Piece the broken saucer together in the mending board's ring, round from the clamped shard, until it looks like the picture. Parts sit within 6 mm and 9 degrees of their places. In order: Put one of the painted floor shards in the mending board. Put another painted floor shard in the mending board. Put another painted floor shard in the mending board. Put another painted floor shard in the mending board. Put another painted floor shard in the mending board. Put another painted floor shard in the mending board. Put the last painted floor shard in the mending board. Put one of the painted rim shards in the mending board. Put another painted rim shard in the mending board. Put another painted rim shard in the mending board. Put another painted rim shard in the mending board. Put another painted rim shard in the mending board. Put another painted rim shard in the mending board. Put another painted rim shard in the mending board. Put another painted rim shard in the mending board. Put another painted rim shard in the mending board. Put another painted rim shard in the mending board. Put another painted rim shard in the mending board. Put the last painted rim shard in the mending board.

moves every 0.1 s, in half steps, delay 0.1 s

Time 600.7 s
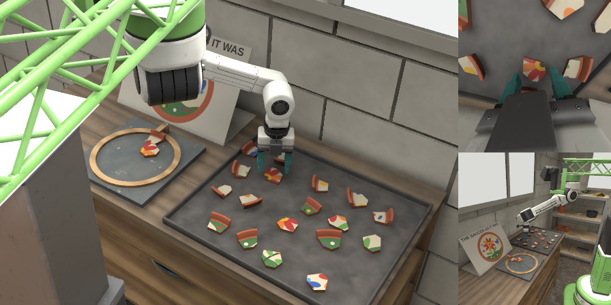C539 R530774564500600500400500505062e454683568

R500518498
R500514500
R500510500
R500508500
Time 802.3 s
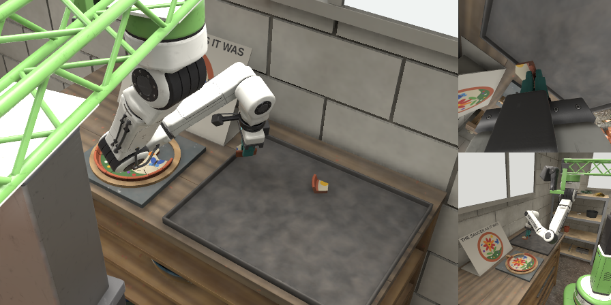C539 R508757565492595529529530409008e436723523

R390508537498416500500e463484495
R392508537500416502500e448464521
R392506537500416502500e448460521
R394508535500420500500e457468510
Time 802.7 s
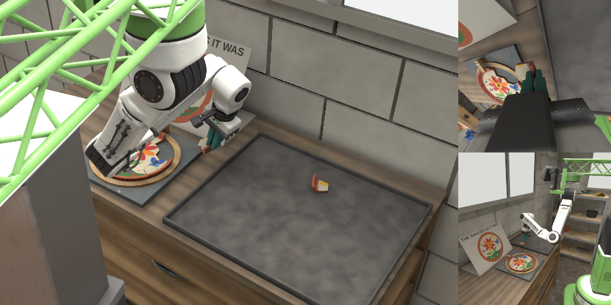C539 R485758573476595518577530443008e429721520

R400510534500424500500e466476505
R423520527500440500500e473478506
R448528517500458500500e475476510
R471528508500478502500e481482509
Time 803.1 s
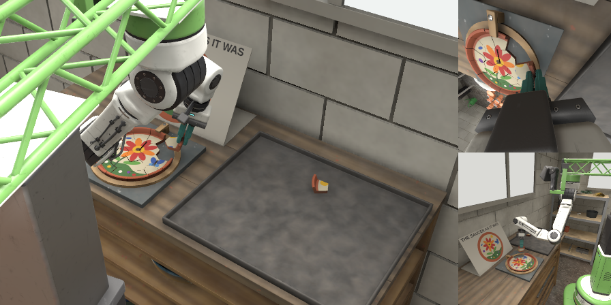C539 R464761580471596502595529491008e421715521

R488522504500492500500e489490506
R498512500e496496503
Re498498500
hold
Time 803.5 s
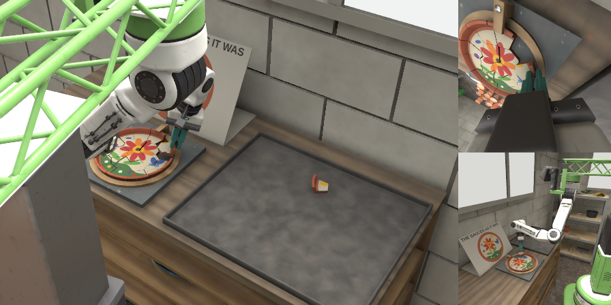C539 R460766581470596499595530501008e418712523

hold
R502500502
R505500505e500492512
R503502506502498498500e493488511
R498504502501498494500e488490500
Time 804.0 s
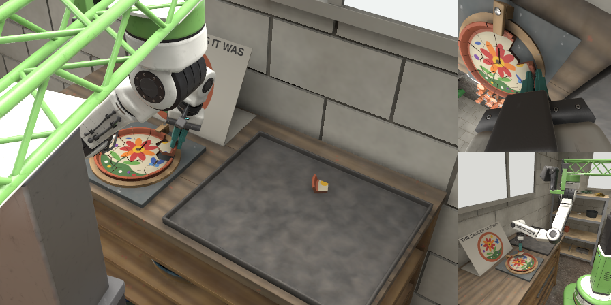C539 R461766582470596499596530501008e418711524

R496506499500500488500e484494488
R496508499500500486500
R496508499500500488500
R498508498
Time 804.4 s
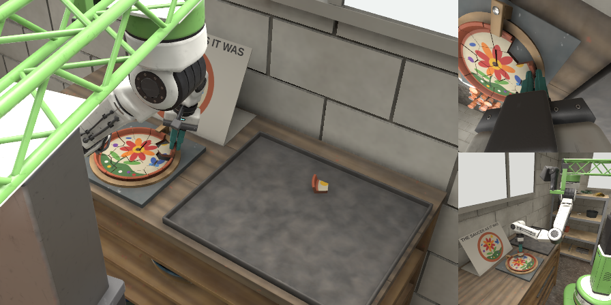C539 R460768582479598500598521502008e415710522

R498510498500500498500
R498510498
R494508497
R494508497500500502500
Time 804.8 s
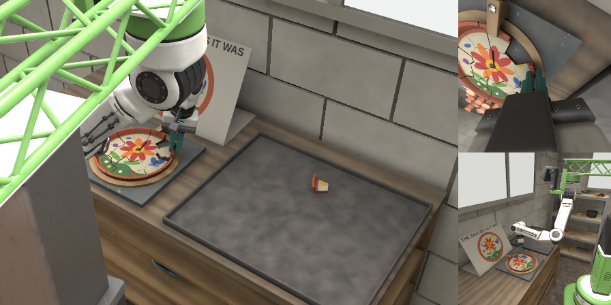C539 R459770581481598500598519502008e415711520

R498508498499500510500
R502506500500500514500
R504506499500500516500
R502506500
